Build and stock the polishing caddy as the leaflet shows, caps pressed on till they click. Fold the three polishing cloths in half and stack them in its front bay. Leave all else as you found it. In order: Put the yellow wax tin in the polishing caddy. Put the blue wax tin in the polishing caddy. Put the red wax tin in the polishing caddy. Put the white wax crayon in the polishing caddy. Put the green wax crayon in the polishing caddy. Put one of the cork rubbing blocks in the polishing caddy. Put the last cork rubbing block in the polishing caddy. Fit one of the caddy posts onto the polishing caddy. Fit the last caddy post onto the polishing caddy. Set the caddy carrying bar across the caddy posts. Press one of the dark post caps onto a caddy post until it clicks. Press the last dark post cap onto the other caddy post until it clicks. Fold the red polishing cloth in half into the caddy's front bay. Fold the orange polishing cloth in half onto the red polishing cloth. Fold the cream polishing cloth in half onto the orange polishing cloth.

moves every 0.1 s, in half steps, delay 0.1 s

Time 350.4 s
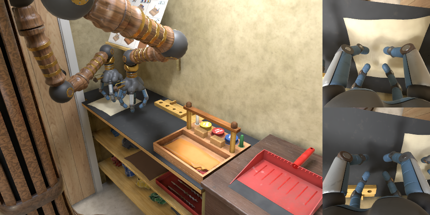C527 R449666588494600507500493600064t500458679i542500679m500542679r458500679e506561497 L417670628505600495400505499064t500542678i541500679m500459679r458500679e376618534

B500545500
B500537500
B500527500
B500515500
hold
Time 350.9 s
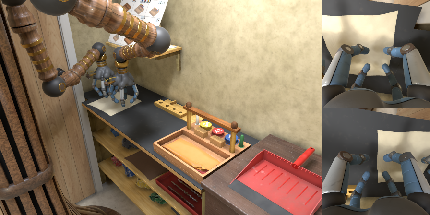C527 R436666604494600506500494600064t500458679i542500679m500542679r458500679e492561514 L403670644505600495400505499064t500542678i541500679m500459679r458500679e362618551

hold
hold
hold
hold
hold
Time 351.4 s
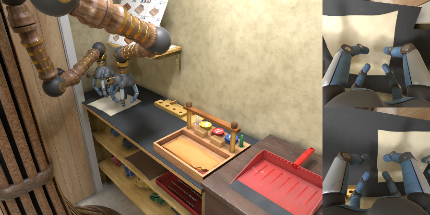C527 R436666604494600507500493600064t500458679i542500679m500542679r458500679e491561515 L404670644505600495400505499064t500542678i542500679m500459679r458500679e362618552

hold
hold
hold
hold
R496500502 L500500497
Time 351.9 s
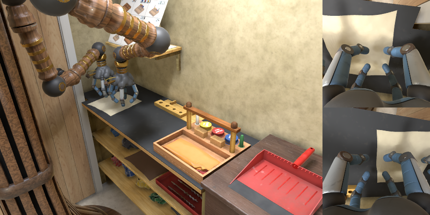C527 R436666604494600507500493600064t500458679i542500679m500542679r458500679e491561515 L403670644505600495400505499064t500542678i542500679m500459679r458500679e361618552

R493500507 L499502499
R490502510 L499504499
R489504515499500499500 L500506497
R488508519 L501508496
R485510522 L500508497499500499500
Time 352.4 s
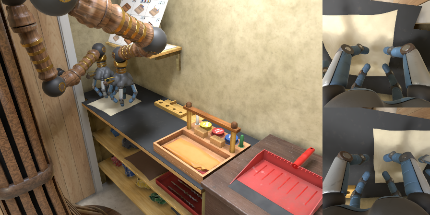C527 R434667608494600506500494600064t500458679i542500679m500542679r458500679e487562518 L403672644505600495400505499064t500542678i542500679m500459679r458500679e361618552

R487514523500498500500 L498508496
R487514523 L500508497
R488516522501500499500 L500510497
R489518520501500499500 L500510497
R492518517 L500508497501498499500
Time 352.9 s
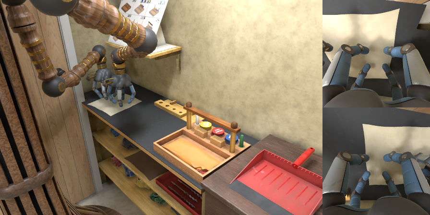C527 R430672615495600505499495600064t500458679i542500679m500542679r458500679e478563523 L403675644505600494400505499064t500542678i542500679m500459679r458500679e361618552

R496516513 L500506497
R497512509 L498504496
R497510506 L500504497
R499506504 L500502497
R499504501 L500500497
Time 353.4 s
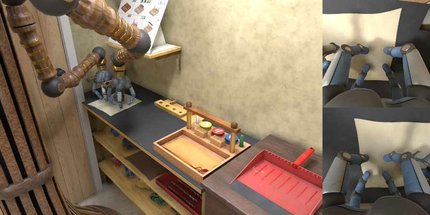C527 R430677618495600505499495600064t500458679i542500679m500542679r458500679e471565526 L403677644506600494400506498064t500542678i542500679m500459679r458500679e361619551

L500498497499500499500
hold
hold
hold
R500500497 L500500497
R500504497 L500504497501500501500
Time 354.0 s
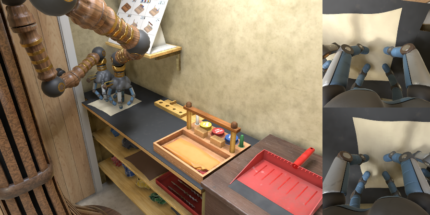C527 R429677619495600505499495600064t500458679i542500679m500542679r458500679e470565526 L403677644507600494400506498064t500542678i542500679m500459679r458500679e361619551

R499504499 L500504497
R500502497 L500502497
R500502497 L499502499
L499504499
R500504497 Lt500500501
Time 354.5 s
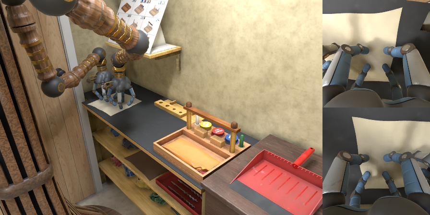C527 R429678619495600505499495600064t500458679i542500679m500542679r458500678e469565527 L403678644506600494400506498064t500542678i542500679m500459679r459500679e361619551

Rr499500501
L501502499
R500502497501500499500t500499501
hold
L500504497
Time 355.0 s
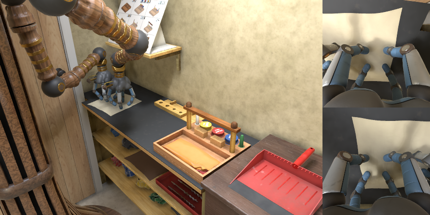C527 R429678619496600505499495600064t500458679i542500679m500542679r459500679e469565527 L403678644505600494400505498064t500542679i542500679m500459679r458500679e361619552

R500504497
Lr499500501
hold
Rr498500500
hold
Rt500505500i495500500m500495500r505500500 L499504499t500495500i496500500m500505500r505500500
R503504497r504500500 L497504500
R504504496t500502500m500495500r505500500 L497504500t500495500i496500500r505500500
R504504496t500499500i495500500m500495500r505500500 L497504500t500494500i495500500m500505500r506501500
R504504496i495500500m500495500r505500500 L497504500m500505500r506501500
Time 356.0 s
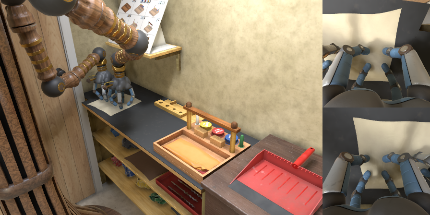C527 R429678618495600504499496600057t500461679i537500679m500538679r462500679e469565527 L403678644505600495400505498056t500538679i538500679m500463679r461499679e361619552

R505502494m500495500r505500500 L496504502t500494499i495500500r506501499
R504504493i495500500m500495500r505500500 Lt500500499i495500500m500505500r507501499
R504504493i495500500m500495500r505500500 L497504500t500501500i495500500m500505500
R503504491i495500500m500495500r505499500 L494502500i495500500m500505500r505502500
R503504491i495500500m500495500r505499500 L494504500i495500500m500505500r505501500
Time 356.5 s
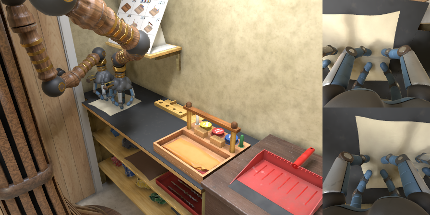C527 R431678618496600505499495600050t500461678i531500679m500531679r468501679e470565526 L403678645506600495400505498045t500534678i532500679m500469679r468499679e361618552

R503504491i495500500m500494500r506499500 L494504500i495500500m500505500r505501500
R503504491i495500500m500494500r506498500 L493504499i495500500m500505500r505501500
R501504490i495500500m500494500r506498500 L493504499i495500500m500505500r506502500
R501506490i495500500m500494500r501498500 L493504499i495500500m500505500r506502500
R502506489i495500500m500494500r500498499 L493506499i495500500m500505500r506503500
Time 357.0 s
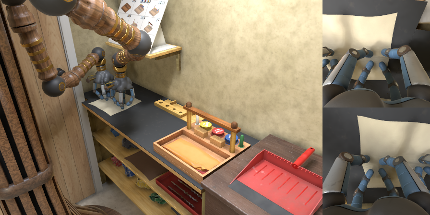C527 R432678617496600505499494600042t500462678i524500679m500523679r473502680e472566525 L402678646506600495400506498038t500534678i525500679m500476679r473497679e361618552

R502506489i494500500m500494500 L493506499i494500500m500506500r507503499
R504504490i494500500m500494499 L490506499i494500500m500506500r507503499
R507504490i494500499m500493499 L490506499i493500499m500506499r507503499
R507504490i494500499m500494499 L492504500i493500499m500506499r507503499
R507506490i494500500m500495500 L492504500i493500499m500506499r507504499
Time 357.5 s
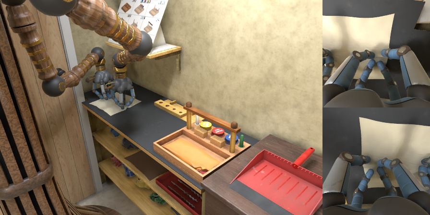C527 R432678616495600505499494600031t500464677i516500679m500515679r474502678e473566524 L401678647506600495400506498028t500532678i518500680m500484679r479496680e361618553

R507506490m500495500 L492504500i493500499m500505500r507504499
R507506490i495500500m500495500 L492504500i493500499m500505500r507504499
R505506491i493500499m501492501 Li491501498m500505500r507504499
Ri497499498m501492500 Li490501499m500507502r502505499
R504506493499500499500t500499501i494499497m501492499r500499500 Li494501497m500508501
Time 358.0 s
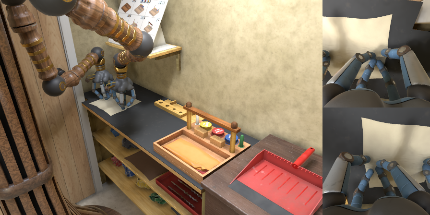C527 R433678616495600506499494600027t500463678i513501681m499510681r474501678e474566523 L400678648506600495400506498024t500533678i515499682m500490680r483495680e361618553

Rt500509498i484500491m500487490r510499496 L493506499t500499500i492501496m500508499r505504498
Rt500516494i475501484m500477482r520500490 L494506500t500492497i483500489m501513489r515501493
R501506493t500518492i469502479m501471477r525500486 Lt500485493i474499483m501523481r524501486
Rt500513494i472504482m504471483 L494504497t500482492i467498478m500530476r528501482
Ri474506483m504473485r518501490 Lt500488494i471496480m500530478
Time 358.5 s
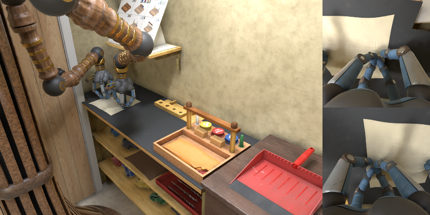C527 R433679616495600505499495600008t500475674i507494677m496502678r483499674e474566523 L400678648507600494400507499015t500527676i509504679m500493681r489501678e361618554

Rt500503499 Lt500494497i476493484m498529481
Rt500503499i473508482m505474483r519504490 L497500497t500494497m498530481
Rt500504499i472508483 Lm498530481
Ri471508483 Lm498530481
R498500496i470508484m505473482r520504489 L497500497i475492483m498531481r524497484
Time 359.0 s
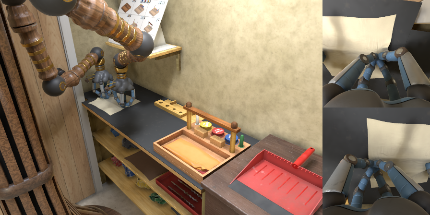C527 R433678615495600505499495600001t500478673i506492678m495499679r483496675e474566523 L400678648506600494400506498007t500521674i504508677m502494680r491503677e361618553

R498500496t500505497i469508483 L497498497
R498498496r521504488 L497496497
R498494496t500506497i469509481m505472481 L499492499i474492484m498531480
R498492496t500493505i497509499m505502501r497504503 L499488499t500507505i498492502m498504498r501497501
R498492496t500495505r499504503 L500490497t500505505r503497501
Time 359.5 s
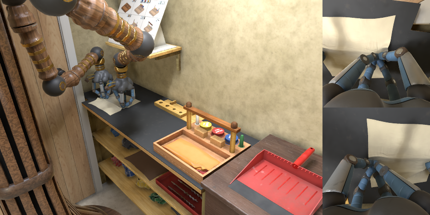C527 R433678615495600505499495600002t500478674i505490681m496499679r483496675e474566523 L399677648506600494400506498007t500521674i504508678m502495682r491503677e361618553

Rt500497504 Lt500503504
Rt500502502r503501501 Lt500498502r508499501
Rt500505500r505501500 L500498497t500495500i497494499r509499500
Rt500506500i498505496m503500497r506501500 Lt500494500r510499498
Rt500506500r507500499 Lt500494499i499495500m498507497
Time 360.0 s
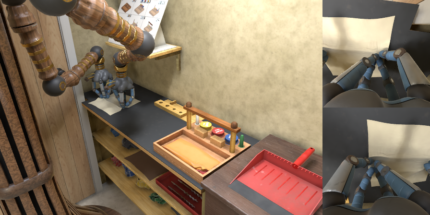C527 R433677615495600505499495600012t500475679i508495683m497506682r481500680e475566523 L399676648506600494400506498014t500524679i505505681m502490684r489501684e361618553

Rt500505500r507500499 Lt500494500
Rt500506500i494504499m502496500r508500499 Lt500494499m498507497
Rt500506500i491503499m501493500r508501499 Lt500493499
Rt500506500r509501499 Lt500493499
Rt500506499r510501499 Lt500493499
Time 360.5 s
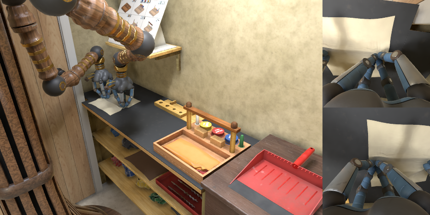C527 R433677615495600505499495600006t500484679i511498684m499510683r487499681e475566523 L399676648506600494400506498010t500518680i506503682m502488684r490500684e361618553

Rt500507499r511501498 Lt500492499r507500497
Rt500505499i493502497m501494497r509502498 Lt500493498i499497499m498507497r505500498
R499496499t500499498i507502497m501507497r493502498 Lt500498497i509498497m498494497r494500495
Rt500490500i508501495m501511496r486502496 L501496496t500506497i513499497m498492496r496501493
R496494502t500488499i516501495m501514496r485502495 L501494496t500509497i519500498m499490495r484501496
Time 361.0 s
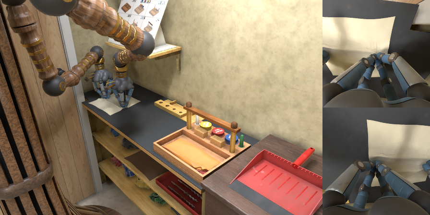C527 R433677615495600505499495600005t500486681i510499684m499510684r489498684e475566523 L399676648506600494400506498009t500515681i507500682m501486685r491499683e361618553

R493492502503500500500t500484499i522501500m500522500r479501498 L501492496t500516500i521500500m499482498r479500500
R492490503t500484498i522500500m500521499r482500499 L501490493t500518500i521500500m500480498r475500501
R492490503t500484499i519500500m500519499r482500500 L503490491t500518501i519500500m500481499r479500501
R492488506501500499500t500489500i512500499 L503490491t500512500m500487499r486500500
R490488507 L504490493
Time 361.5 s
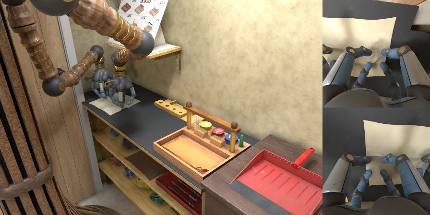C527 R431675617495600506499494600051t500464678i535500679m500535679r465500679e474565524 L400675647506600494400506498051t500536679i535500679m500465679r466500679e361618553

R489488506503500500500m500503500 L504490493
R489488506 L501490493
R490490505503500500500 L501490493
R492490503 L503490494
R494492503 L503492494
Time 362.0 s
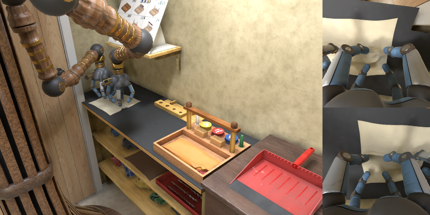C527 R429672619496600508499492600064t500458679i542500679m500542679r458500679e473564525 L401672645506600494400506498064t500542679i542500679m500458679r458500679e361618552

R496492502 L501494493
L500494494
R499496499503498500500
R499496499
R500498497500500500500
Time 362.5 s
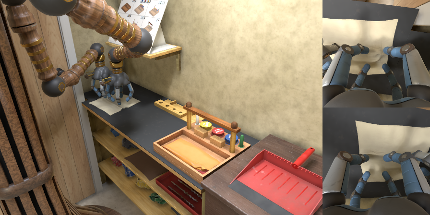C527 R428671620496600509498491600064t500458679i542500679m500542679r458500679e473564526 L401671645506600494400506498064t500542679i542500679m500458679r458500679e361618552

L500498497
hold
hold
L500504494
L500510494500502500500
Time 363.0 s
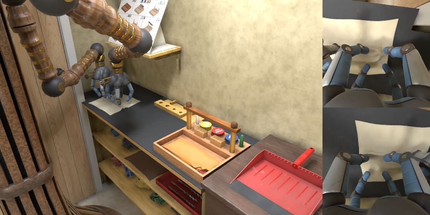C527 R427671620496600508498492600064t500458679i542500679m500542679r458500679e473564526 L401671645506600494400506498064t500542679i542500679m500458679r458500679e361618552

L500512494500504500500
L498512493
L498512493500502500500
L500512494501504499500
L500512494
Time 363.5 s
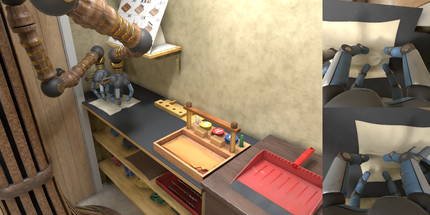C527 R428671620496600508498492600064t500458679i542500679m500542679r458500679e473564526 L401675644506600494400506501065t500542679i542500679m500458679r458500679e360619551

L498512493500502500500
hold
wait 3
L500500497
hold
hold
